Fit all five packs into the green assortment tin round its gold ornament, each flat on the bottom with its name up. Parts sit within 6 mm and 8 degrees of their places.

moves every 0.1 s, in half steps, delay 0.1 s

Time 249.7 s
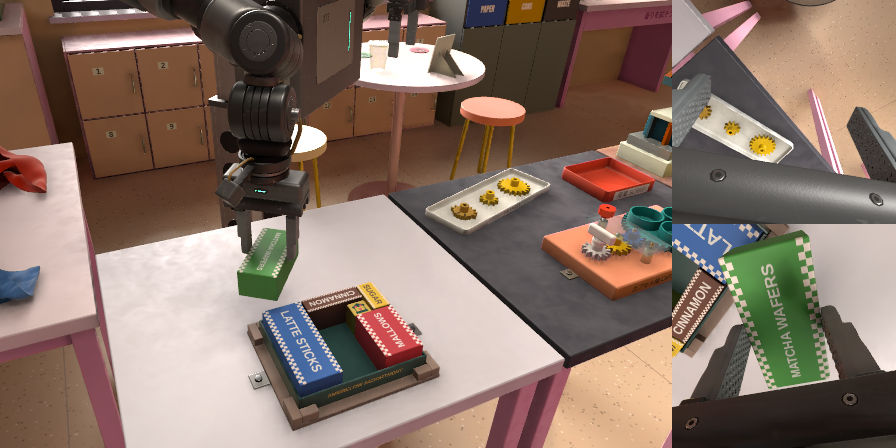C532 R484616413500600500401500513058e441522447 L539574551500600500540500592110e568498607

R574500433500460500500
R573502431500458498500
R571504432498458498500
R564508439498458498500
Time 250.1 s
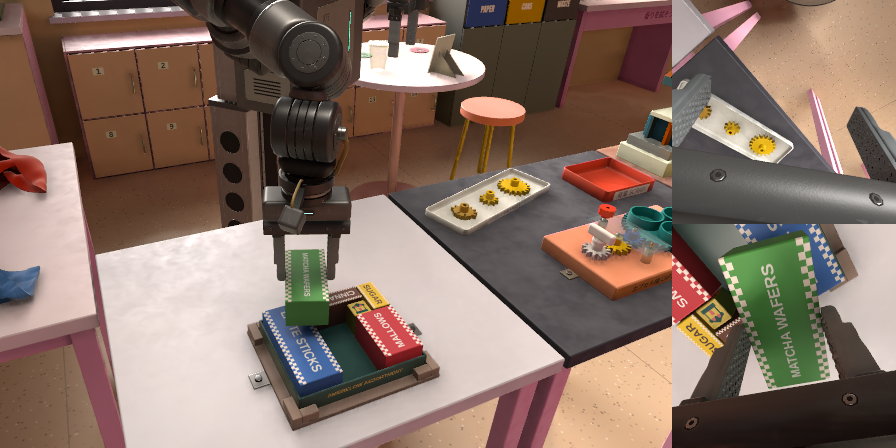C532 R498616400499600501401500485058e462523444 L539574551500600500540500592110e568498607

R554510450498460500500
R538510465498466500500
R523506479498476500500
R511502490498486498500
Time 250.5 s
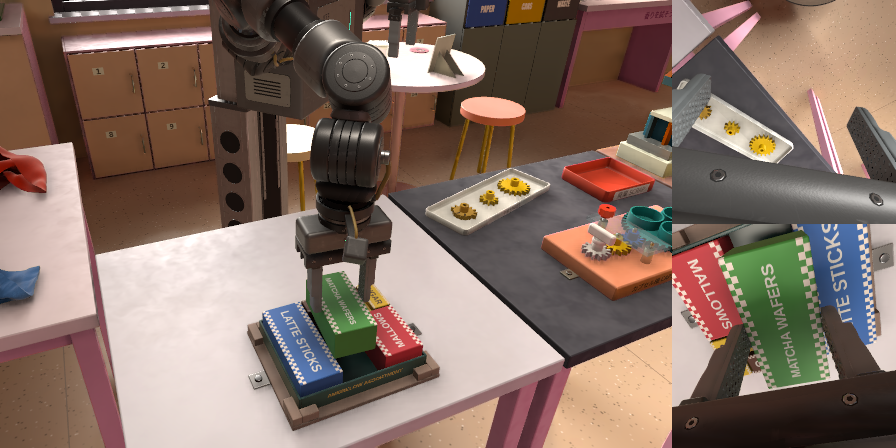C532 R507619391499600500408499461058e475526443 L539574551500600500540500592110e568498607

hold
R498498500
hold
hold
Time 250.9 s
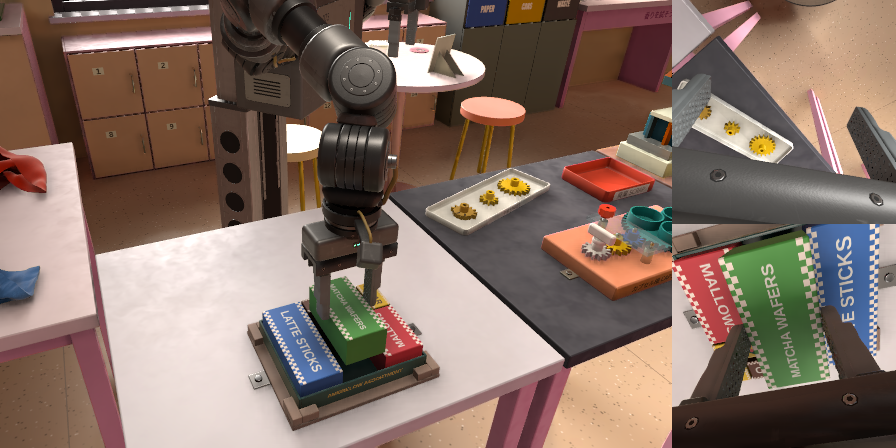C532 R508619390500600500410500457058e475526443 L539574551500600500540500592110e568498607

R500504500
R500510500502502500500
R500520500
R500528500
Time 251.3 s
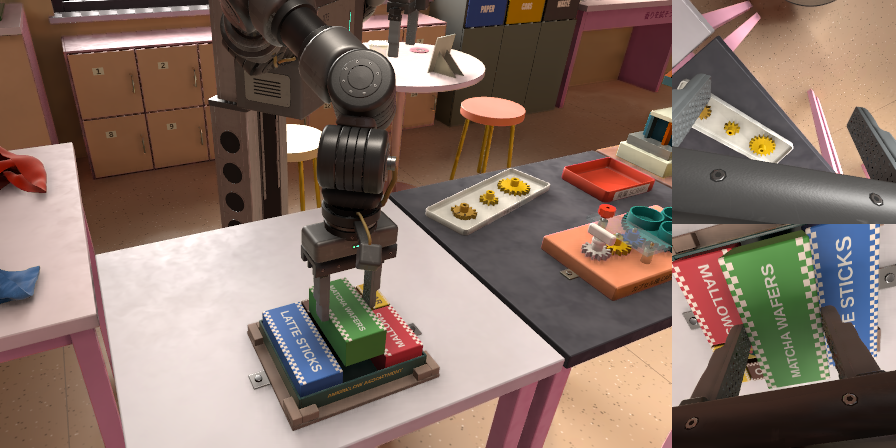C532 R508620390500600500409500458058e475527442 L539574551500600500540500592110e568498607

R500532500
R500534502
R500530502
R500526502
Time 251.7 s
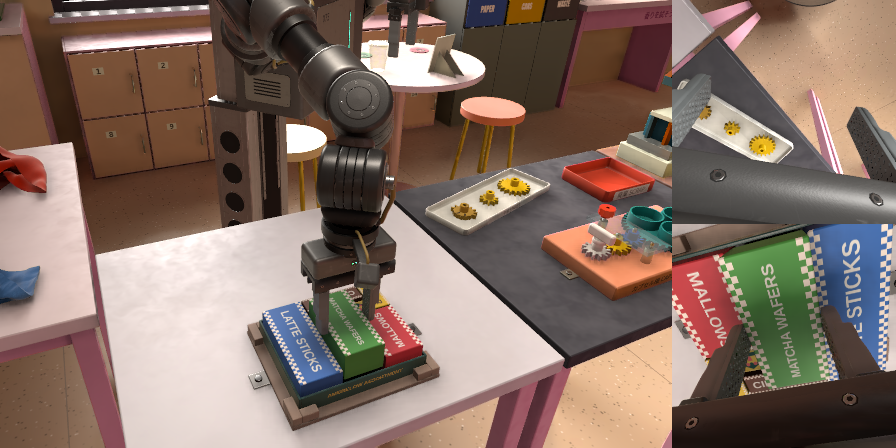C532 R508627390500600501409500458058e476531441 L539574551500600500540500592110e568498607

R500516500
R500510500500500500507
hold
hold
